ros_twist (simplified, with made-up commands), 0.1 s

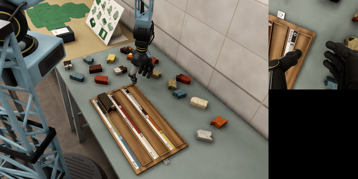R 502 -324 90, 0 1 -100, 94 -34 0, 62, tips 0 -44 176, 30 42 178, 0 42 178, -30 42 178. Base. Camera -418 -575 889, 70 21 -69, 33 -94 4

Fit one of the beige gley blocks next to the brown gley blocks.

twist: {linear: {x: 0.234, y: -0.097, z: 0.001}, angular: {x: 0.01, y: 0.01, z: 0.39}}
gripper: {position: 0.063}
thumb: {thumb_x: 0.000, thumb_y: 0.000, thumb_z: 0.000}
index: {index_x: 0.000, index_y: 0.000, index_z: 0.000}
middle: {middle_x: 0.000, middle_y: 0.000, middle_z: 0.000}
ring: {ring_x: 0.000, ring_y: 0.000, ring_z: 0.000}
cmd_vel: {linear: {x: 0.000, y: 0.000}, angular: {z: 0.00}}
